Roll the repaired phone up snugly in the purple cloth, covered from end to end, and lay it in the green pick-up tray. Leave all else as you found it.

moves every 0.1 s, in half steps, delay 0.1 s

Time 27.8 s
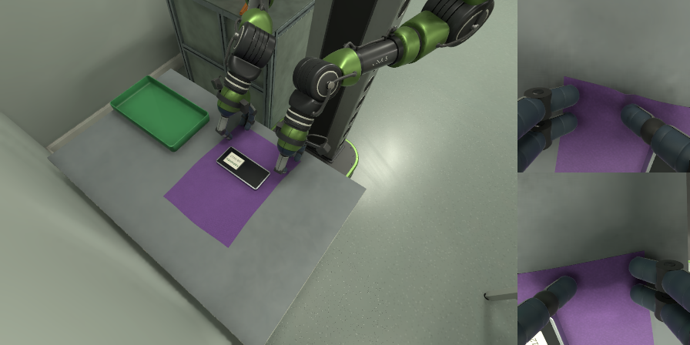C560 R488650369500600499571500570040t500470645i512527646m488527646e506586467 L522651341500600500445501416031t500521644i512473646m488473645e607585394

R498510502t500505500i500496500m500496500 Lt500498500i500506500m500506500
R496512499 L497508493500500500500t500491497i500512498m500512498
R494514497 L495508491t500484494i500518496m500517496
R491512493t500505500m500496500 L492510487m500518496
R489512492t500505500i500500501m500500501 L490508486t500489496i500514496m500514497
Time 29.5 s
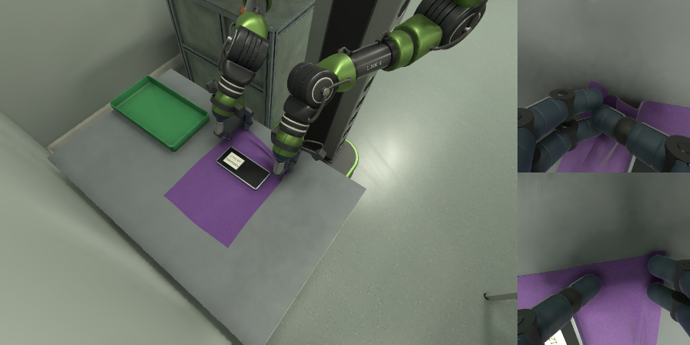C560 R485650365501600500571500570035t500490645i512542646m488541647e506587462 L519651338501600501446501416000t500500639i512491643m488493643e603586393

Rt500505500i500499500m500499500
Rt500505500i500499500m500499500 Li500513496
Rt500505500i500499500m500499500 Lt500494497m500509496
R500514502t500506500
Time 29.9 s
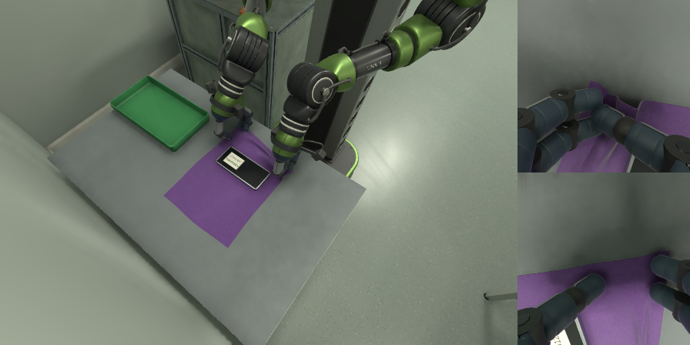C560 R484650365500600499571501570033t500493646i512544646m488542646e506587462 L519651338501600501446501416000t500499639i512491644m488494643e603586392

Ri500499500 Li500513496m500510496
R501514504t500507496i500494500m500494500 L499512492
Rt500515492i500486499m500487499 L499510492
R501518506504498499500t500521487i500480498m500480498 L498506490498502502500
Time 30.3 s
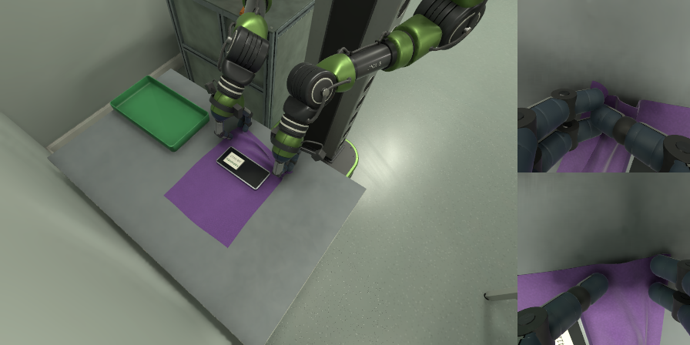C560 R484651365500600499571500570023t500500643i512541646m488539646e506587463 L519651338501600501446501416000t500499639i512492644m488494643e603586392

R498516502m500482498 L498506488
Rt500509495i500484498m500484498 L498508490
R492512497i500485498m500485498 L499512492t500493496i500512495
Rt500502501i500484498
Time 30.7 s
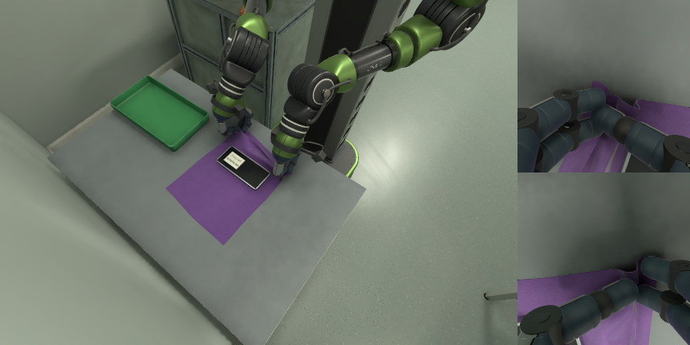C560 R485651366502600501571498571000t500515635i512534645m488528645e506587462 L519651337500600500445500416000t500500640i512492644m488495643e603586392

Ri500485499m500490499
Rm500490499 Li500512496
R494510497499500504500i500489499
L499514494
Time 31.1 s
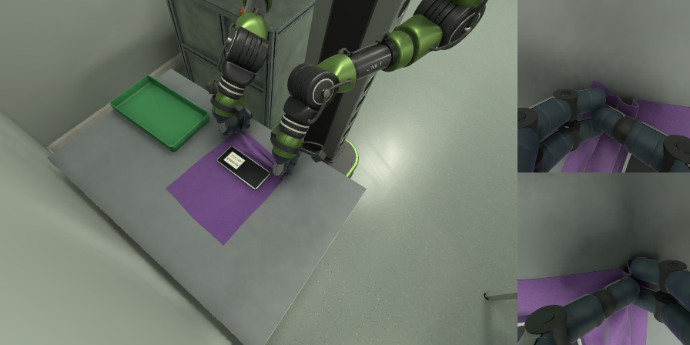C560 R485651366501600501571498571000t500516636i512527645m488525645e506587462 L519651337500600500445500416000t500500640i512493644m488495643e603586393

R492512497i500489498m500490498
hold
hold
R492510497 L499512494
R492500497 L499500492
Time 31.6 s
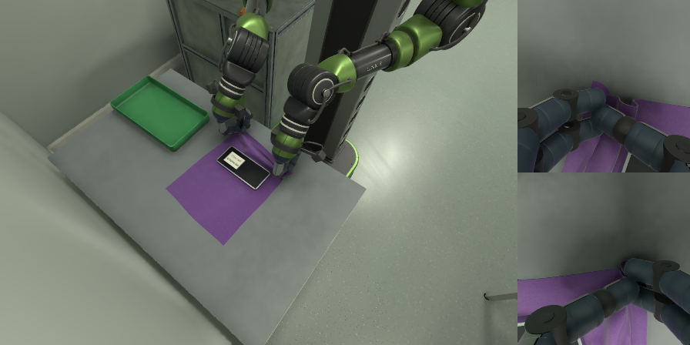C560 R485651366501600501571499571000t500516636i512524644m488525645e506587462 L519651337500600500445500416000t500500640i512493644m488495643e603586392

R491488495 L497486491
R489478492m500490498 L496476487
R491472491 L494470489t500492496i500511495m500510496
R497478495i500494498 L497478495
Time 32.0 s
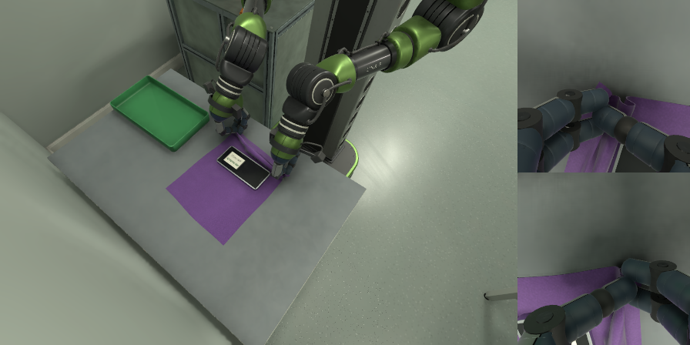C560 R483648364500600501571499571000t500514637i512522644m488523645e506587462 L518648335500600500445500417000t500501640i512495644m488495644e602586392

L500488500
Lt500491496i500510496
hold
R500500500 Lt500506506i500499503m500499503
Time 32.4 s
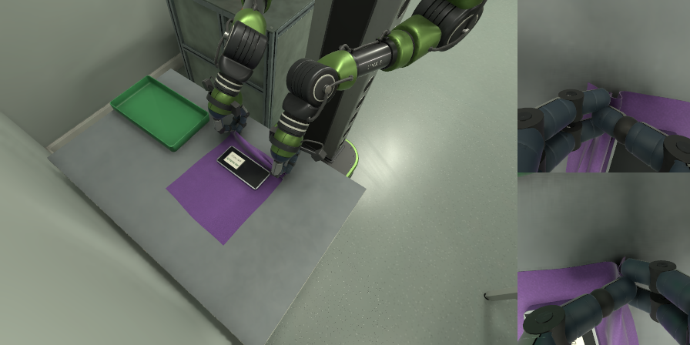C560 R483647364500600501571500571000t500514637i512521644m488523645e506587461 L518647335500600500445500417000t500500640i512496644m488496644e602586392

Lt500505505i500500502
Lm500501502
Lt500504501i500500499m500499500
Lt500509501i500493500m500492500
L502496502t500517501i500483500m500483500
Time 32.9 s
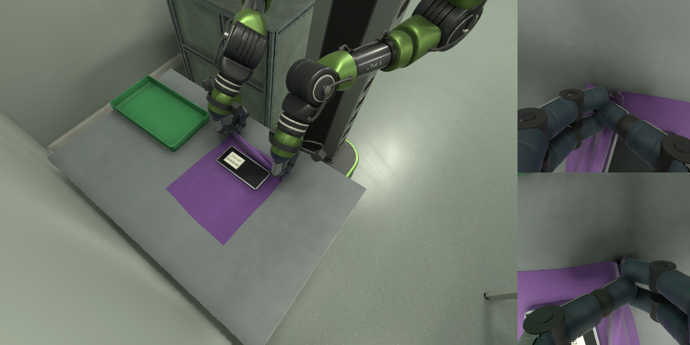C560 R483647364500600501571500571000t500514637i512521644m488523645e506587461 L518647334500600500445500417000t500505645i512495646m488494647e602586392

L502486502t500522501i500479501m500480500
L502476502t500517500i500483500m500484500
L502470502
L502470502
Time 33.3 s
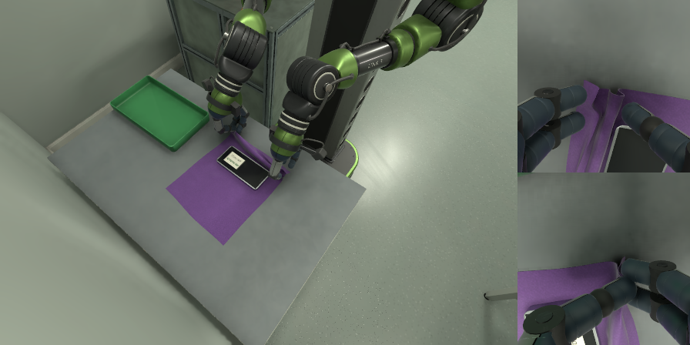C560 R483647364500600501571500571000t500514637i512521644m488523645e506587461 L518644335500600500445500417035t500527646i512475647m488475647e602586392

hold
hold
L500498500
hold
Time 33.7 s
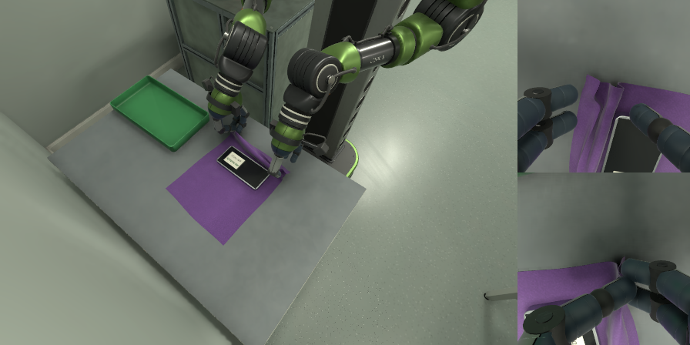C560 R483647364500600501571500571000t500514637i512521644m488523645e506587461 L518641335500600500445500417039t500529646i512472646m488472647e602586392

hold
hold
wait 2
L493518503t500497500i500502500m500503500
L487534504t500495500i500505500m500505500
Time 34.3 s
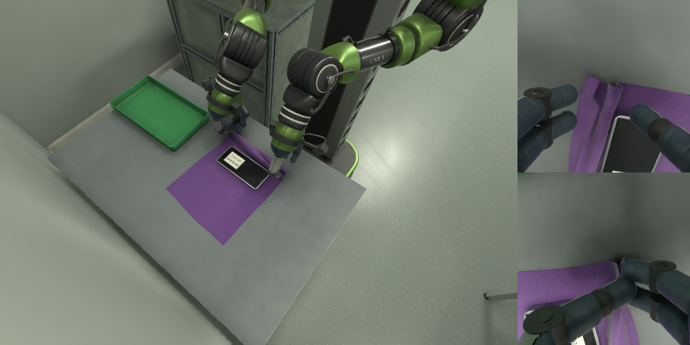C560 R483647364500600501571500571000t500514637i512521644m488523645e506587461 L518641334500600500445500417039t500529646i512472646m488472647e602586392

L487542504t500499500i500501500m500501500
L489536504t500494498i500505499m500505499
L493528503t500499500i500502500m500502500
L497524504t500494498i500504499m500505498
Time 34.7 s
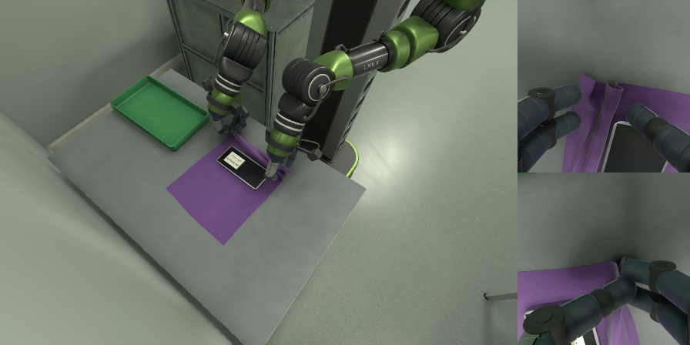C560 R483647364500600501571500571000t500514637i512521644m488523645e506587461 L515648335500600500445500417031t500524645i512476646m488476646e600586391

L500518502t500489497i500508498m500508498
L500516502t500501501i500500501m500499501
Li500498501m500497501
Li500496502m500496502
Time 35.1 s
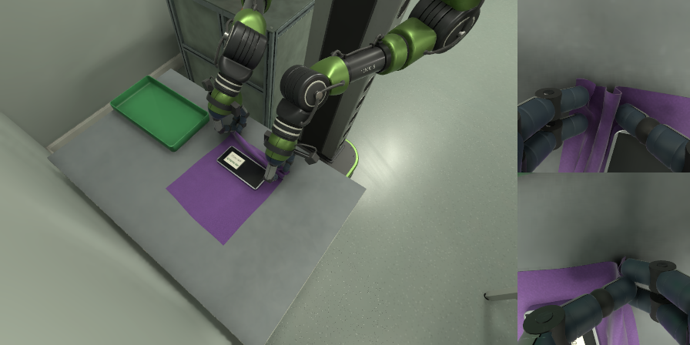C560 R483647364500600501571500571000t500514637i512521644m488523645e506587461 L515651335500600500445500417021t500519644i512480645m488480645e600586391

Lt500505501i500496501m500496501
Lt500506502i500495502m500495502
Lt500507502m500494502
L502508502t500500501i500501501m500501501
L500510502t500497501i500503501m500503501
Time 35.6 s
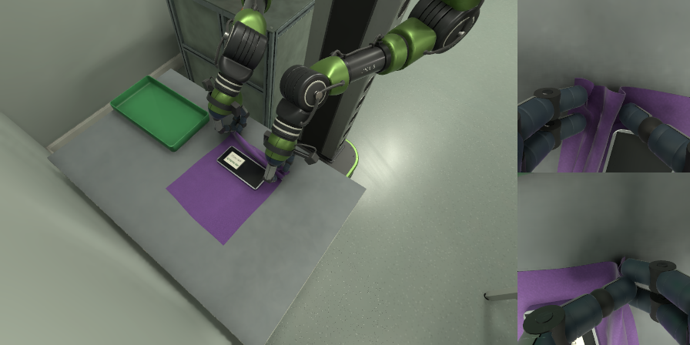C560 R483647364500600501571500571000t500514637i512521644m488523645e506587461 L515650335500600500445500417024t500521645i512479646m488480646e600586391

L500512500i500504501
L498512498t500496500i500504500m500504500
Lt500495500i500506500m500500501
L496512497t500494500i500501500m500501500
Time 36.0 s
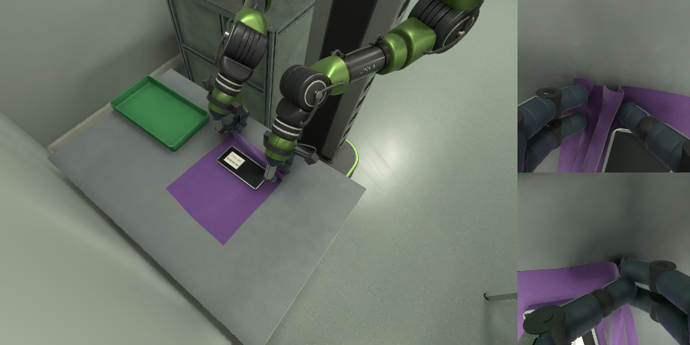C560 R483647364500600501571500571000t500514637i512521644m488523645e506587461 L515650335500600500445500417022t500519646i512480647m488479647e599586390

L497512495t500495499i500505499m500504499
Lt500487495i500512496m500512497
L498510498t500481490i500519493m500519494
Lt500482491i500521493m500517494
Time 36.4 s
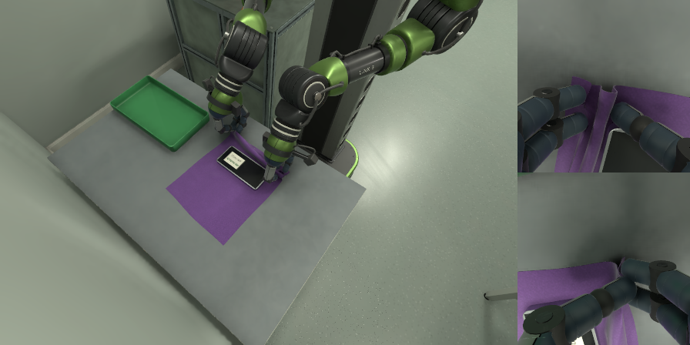C560 R483647364500600501571500571000t500514637i512521644m488523645e506587461 L514651334501600500445501417005t500507642i512482645m488487645e599587390

Li500517495m500511496
L500506498t500493497m500509497
L500508500i500509497
hold
